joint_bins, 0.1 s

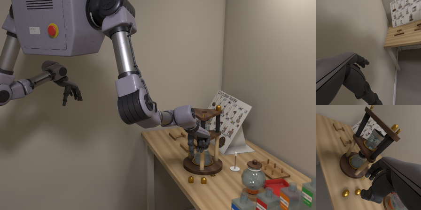R joints -30 25 102 4 -38 30, 310 -420 154, 0 -1 -100, 97 -22 0, 36, tips 15 22 124, 23 72 126, 5 73 125, -11 40 66, -27 38 60. L joints -27 14 133 7 -68 10, 333 306 291, 0 -1 -100, -100 0 0, 96, tips 15 12 123, 26 -105 124, 5 -106 125, -16 -106 122, -40 -102 103. Torso joints 779. Base. Camera -827 -835 706, 85 45 -27, 47 -88 -1

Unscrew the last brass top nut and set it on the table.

128 133 137 122 113 148 96 128 128 128 128 128 128 128 128 128 128 128 128 128 128 128 128 128 128 128 128 128 255 128 128 128 128 128 128 128 128 128 128 128 128 128 128 128 128 128 128 128
